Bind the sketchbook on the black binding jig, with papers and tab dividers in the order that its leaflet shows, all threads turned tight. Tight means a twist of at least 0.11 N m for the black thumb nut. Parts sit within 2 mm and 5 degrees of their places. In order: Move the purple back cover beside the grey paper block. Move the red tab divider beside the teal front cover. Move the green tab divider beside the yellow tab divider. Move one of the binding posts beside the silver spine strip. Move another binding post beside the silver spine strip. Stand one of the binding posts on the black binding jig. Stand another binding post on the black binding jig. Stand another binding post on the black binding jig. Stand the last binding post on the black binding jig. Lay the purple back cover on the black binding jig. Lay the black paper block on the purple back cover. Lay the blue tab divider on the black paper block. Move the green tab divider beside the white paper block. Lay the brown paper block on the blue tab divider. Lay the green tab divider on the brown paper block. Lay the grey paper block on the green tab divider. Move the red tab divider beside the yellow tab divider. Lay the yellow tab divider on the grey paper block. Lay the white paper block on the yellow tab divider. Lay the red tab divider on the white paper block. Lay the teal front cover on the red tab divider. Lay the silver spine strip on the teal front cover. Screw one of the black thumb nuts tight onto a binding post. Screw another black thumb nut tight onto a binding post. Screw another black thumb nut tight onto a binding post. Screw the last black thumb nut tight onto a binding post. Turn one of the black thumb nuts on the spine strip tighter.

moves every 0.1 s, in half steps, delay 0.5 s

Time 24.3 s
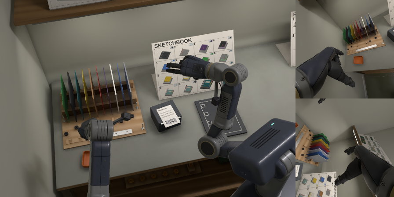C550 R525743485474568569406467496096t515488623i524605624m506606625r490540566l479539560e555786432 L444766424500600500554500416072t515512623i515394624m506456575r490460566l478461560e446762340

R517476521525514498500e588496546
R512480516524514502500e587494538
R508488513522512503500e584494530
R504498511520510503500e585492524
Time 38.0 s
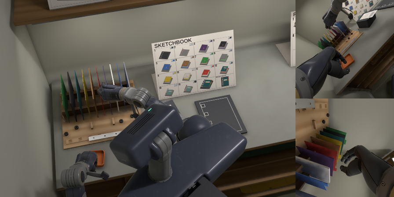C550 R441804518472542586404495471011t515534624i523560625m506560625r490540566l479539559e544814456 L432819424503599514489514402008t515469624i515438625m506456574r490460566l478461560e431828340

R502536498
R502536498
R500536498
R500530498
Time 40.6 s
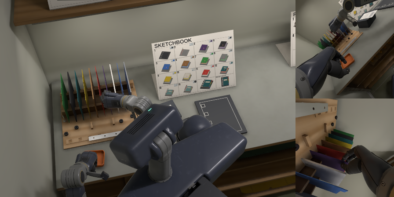C550 R441818518472542586404495471000t517542623i523554624m504555625r490540566l479539559e545819449 L432819424503599514489514402008t515469624i515438625m506456574r490460566l478461560e431828340

R503408496e495456554
R501404496
R500404498
R500402498
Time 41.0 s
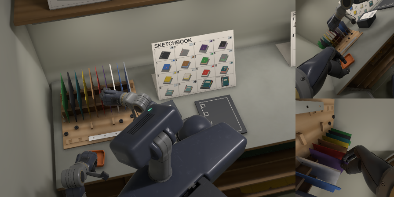C550 R441810519472542586404495471000t517542623i523554624m504555626r490540566l479539559e544816454 L432819424503599514489514402008t515469624i515438625m506456574r490460566l478461560e431828340

R504406499
R517424505
R532446515
R549474524
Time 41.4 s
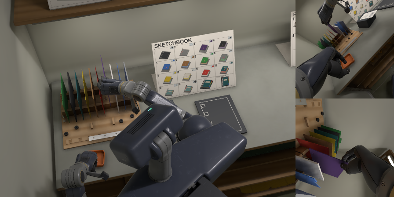C550 R441789518472542586404495471000t517542623i523554624m504555626r490540566l479539559e542805466 L432819424503599514489514402008t515469624i515438625m506456574r490460566l478461560e431828340

R558496527
R562506530
R558508529
R547506522
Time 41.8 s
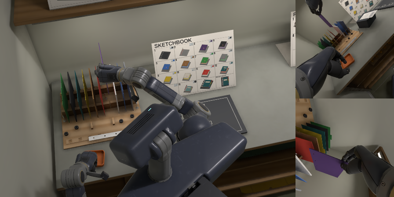C550 R444772519472542586404495471000t517542623i523554624m504555626r490540566l479539559e542795473 L432819424503599514489514402008t515469624i515438625m506456574r490460566l478461560e431828340

R534502516e524500492
R517500507
hold
hold
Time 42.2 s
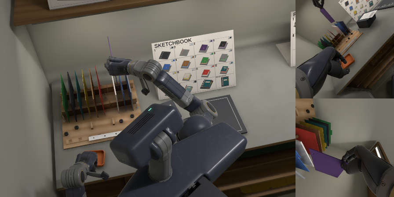C550 R456771526472542586404495471000t517542623i523554624m504555626r490540566l479539559e551797470 L432819424503599514489514402008t515469624i515438625m506456574r490460566l478461560e431828340

hold
hold
hold
hold
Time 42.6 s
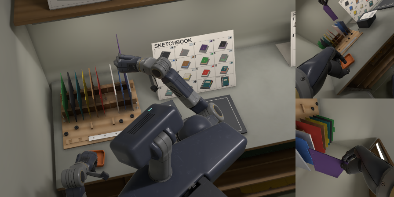C550 R462772529472542586404495471000t517542623i523554624m504555626r490540566l479539559e554798468 L432819424503599514489514402008t515469624i515438625m506456574r490460566l478461560e431828340

hold
hold
R499498496
hold
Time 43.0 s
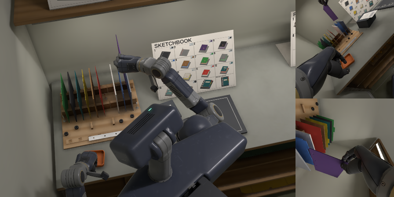C550 R462772529472542586404495471000t517542623i523554624m504555626r490540566l479539559e554798468 L432819424503599514489514402008t515469624i515438625m506456574r490460566l478461560e431828340

hold
hold
R502512498506500503500
R502526500512498504500
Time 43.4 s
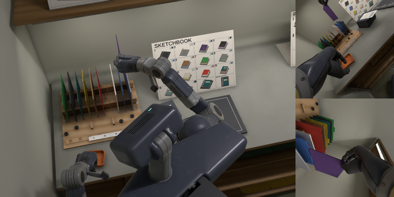C550 R462772529472542586404495471000t517542623i523554624m504555626r490540566l479539559e554798468 L432819424503599514489514402008t515469624i515438625m506456574r490460566l478461560e431828340

R504540503514498504500
R504550501512500504500
R502554498508500503500
R500556498
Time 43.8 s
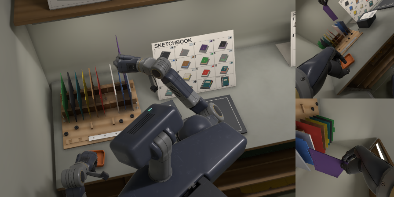C550 R462773529472541587404495471000t517542623i523554624m504555626r490540566l479539559e554799467 L432819424503599514489514402008t515469624i515438625m506456574r490460566l478461560e431828340

R500556498
R502556498
R504552499499500504500
R508546499499500508500
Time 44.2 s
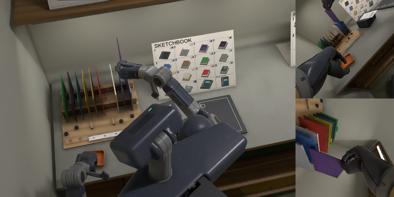C550 R463783530470533590405495470000t517542623i523554624m504555626r490540566l479539559e554809458 L432819424503599514489514402008t515469624i515438625m506456574r490460566l478461560e431828340

R514540500498500510500
R516536501498500512500e508516465
R514532500498500512500
R512528500498500510500
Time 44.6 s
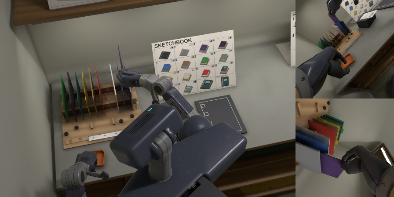C550 R463796530469532589405493470000t517542623i523554624m504555626r490540566l479539559e554815450 L432819424503599514489514402008t515469624i515438625m506456574r490460566l478461560e431828340

R506522499
R502514498
R499506496
hold
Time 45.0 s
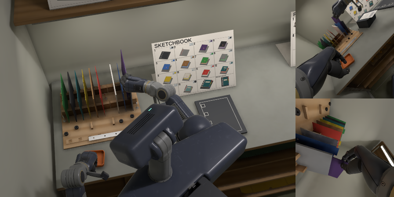C550 R466804531467531589406485470000t517542623i523554624m504555626r490540566l479539559e554819442 L432819424503599514489514402008t515469624i515438625m506456574r490460566l478461560e431828340

hold
hold
hold
R500502498t501510496i499493497m500497499
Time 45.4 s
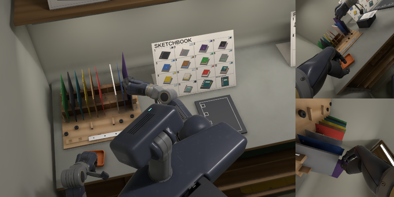C550 R466808531466531589406483470000t517542623i523554624m504555626r490540566l479539559e554821439 L432819424503599514489514402008t515469624i515438625m506456574r490460566l478461560e431828340

R500504498t501500500i500499500m500499500
Rt500499500i500502500m500502500
Rt500498500i500503500m500503500
Rt501498500i500503500m500504500
R501498496i500502500
R504494485t500497500m500503500
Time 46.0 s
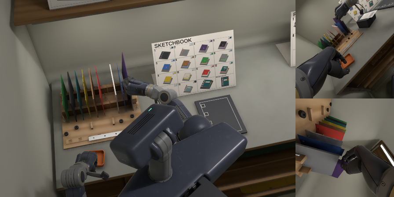C550 R466808531466531589406483470000t517542623i523554624m504555626r490540566l479539559e554821439 L432819424503599514489514402008t515469624i515438625m506456574r490460566l478461560e431828340

R507488469t499496500i500501500m501502499
R505482454i500501501m502501499
R497476445t498497500i500502501
R468470448498500498500t499498501
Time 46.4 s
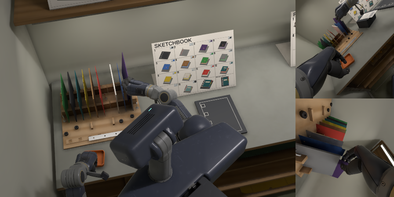C550 R466809531466531589406483470004t517539624i523557624m504559626r490540566l479539559e554821439 L432819424503599514489514402008t515469624i515438625m506456574r490460566l478461560e431828340

R436466457499500496500m501500500
R415476464497500491500
R410488469494500487500
R407494471494500487500
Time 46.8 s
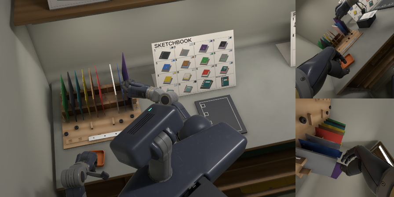C550 R467806523466531589406483470010t516535624i523559625m505561625r490540566l479539559e552824432 L432819424503599514489514402008t515469624i515438625m506456574r490460566l478461560e431828340

R411496474494502487500
R428504493496502489500
R447512514497500493500
R472516524
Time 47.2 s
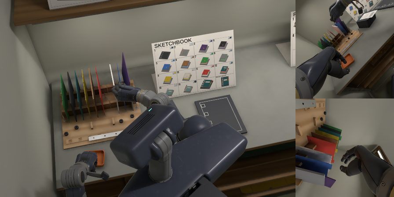C550 R452801515468535588405487470012t515533624i523560625m506561625r490540566l479539559e545823442 L432819424503599514489514402008t515469624i515438625m506456574r490460566l478461560e431828340

R490514525
R499506516500500500500
R501500504
hold
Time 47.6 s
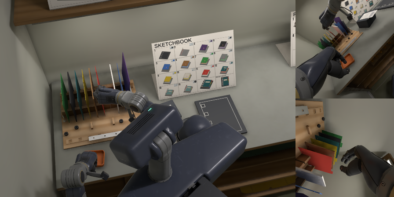C550 R435802512472541587404495472012t515533625i523560625m506561625r490540566l479539559e534818453 L432819423503599514489514402008t515469624i515438625m506456574r490460566l478461560e431828340

hold
hold
R500510498500500498500
R501520496
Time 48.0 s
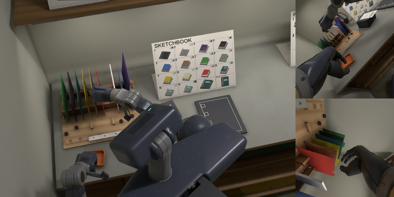C550 R432804517472542586404495472012t515533625i523560625m506561625r490540566l479539559e534816455 L432819424503599514489514402008t515469624i515438625m506456574r490460566l478461560e431828340

R501530496
R503536496500500498500
R502538498
R500536498
R500530498
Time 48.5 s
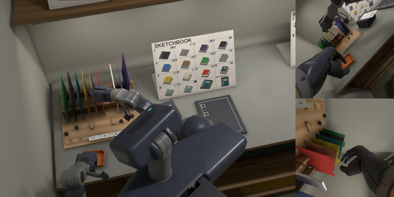C550 R432806517473542586404496472012t515533625i523560625m506561625r490540566l479539559e534817454 L432819424503599514489514402008t515469624i515438625m506456574r490460566l478461560e431828340

R500524498
R500514498
hold
R498508498m501503501
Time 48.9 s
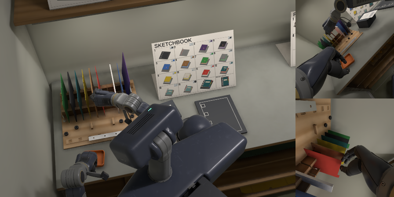C550 R432814516473542586404497472012t515533625i523560625m506561625r490540566l479539559e535820450 L432819424503599514489514402008t515469624i515438625m506456574r490460566l478461560e431828340

hold
Rt501510499i498493499m498500501
Rt502517496i498488495m498492499
Ri498488495m498493500
